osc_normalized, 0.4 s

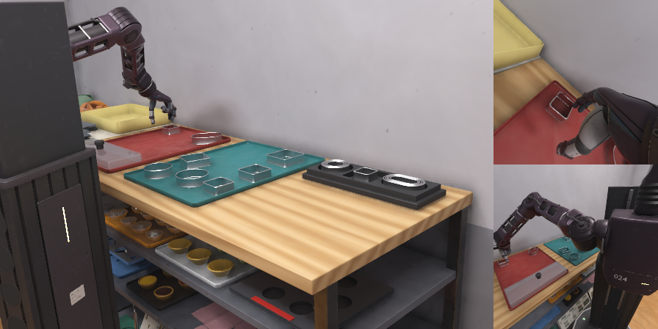R 43 -717 67, 0 0 -100, -40 -91 0, 62, tips 12 2 104, 20 76 106, 6 77 105, -8 34 55, -18 33 50. Base. Camera -1012 788 428, 42 -86 -29, -91 -42 -5

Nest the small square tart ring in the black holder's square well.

[-0.004, -0.194, -0.024, 0.000, 0.000, 0.000, -0.53, 0.000, 0.000, 0.000, 0.000, 0.000, 0.000, 0.000, 0.000, 0.000, 0.000, 0.000, 0.000, 0.000, 0.000, 0.000, 0.000, 0.000, 0.000]
